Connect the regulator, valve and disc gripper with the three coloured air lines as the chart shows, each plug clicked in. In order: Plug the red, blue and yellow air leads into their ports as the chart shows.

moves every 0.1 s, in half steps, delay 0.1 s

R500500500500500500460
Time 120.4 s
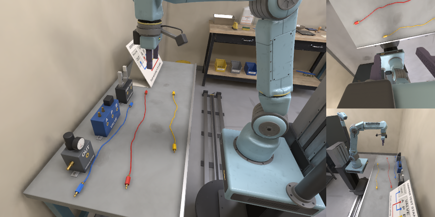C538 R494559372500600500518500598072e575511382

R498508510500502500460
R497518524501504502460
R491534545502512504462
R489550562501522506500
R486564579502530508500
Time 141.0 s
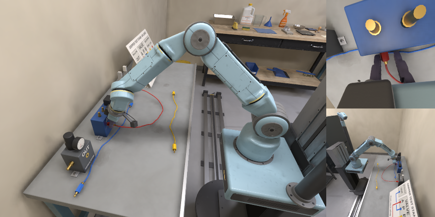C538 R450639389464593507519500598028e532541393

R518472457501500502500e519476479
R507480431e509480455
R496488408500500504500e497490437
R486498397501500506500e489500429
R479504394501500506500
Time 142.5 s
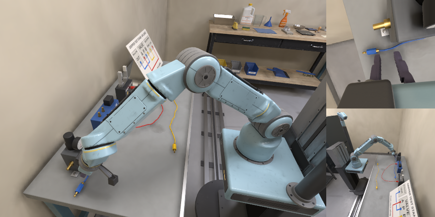C538 R439641331454589509519500598028e525550352

hold
R500502500
hold
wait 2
R488508504500500500472
R478518505
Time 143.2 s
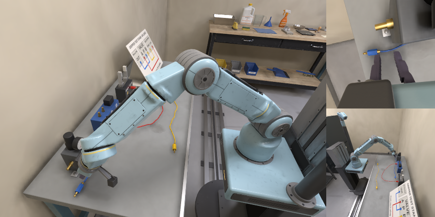C538 R438642330454588509518500598028e524552352

R472532507
R476538506
R485538506
R496532502
R514516497
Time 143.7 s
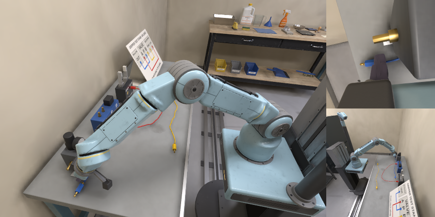C538 R433650332454588509518500598000e520559352

R529506494
R537500493
R541500492
R545500491
R543500492e520474487
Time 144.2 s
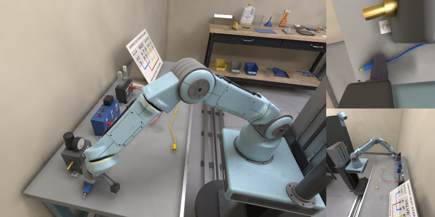C538 R441652330454588509518500598000e524553347

R538500494
R531498495500500500528
R518486495
R505474497
R500476500499488498500
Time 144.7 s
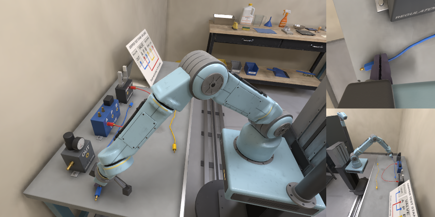C538 R449651329454588509518500598008e528549345

R501484497499474498500
R499490498500468496500
R501492497500464496500
R501492497501464497500
R504492494501464497500
